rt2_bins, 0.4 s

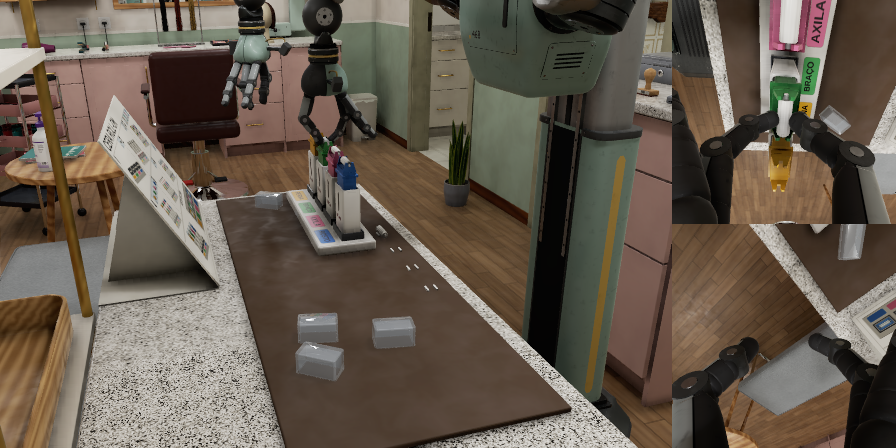R 564 -298 980, 1 0 -100, 59 81 1, 45, tips 0 -32 145, 23 99 132, 0 30 147, -23 103 129. L 460 -61 938, 1 1 -100, 100 -3 1, 8, tips 0 14 145, 23 -93 137, 0 -12 146, -23 -91 138. Base. Camera 757 1137 1231, -24 -90 -37, -96 26 -3

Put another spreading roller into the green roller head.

0 128 128 128 128 128 128 163 128 128 128 128 128 128 128 128 128 128 128 128 128 128 122 128 128 128 255 128 109 116 128 133 132 128 153 108 128 132 131 128 128 128
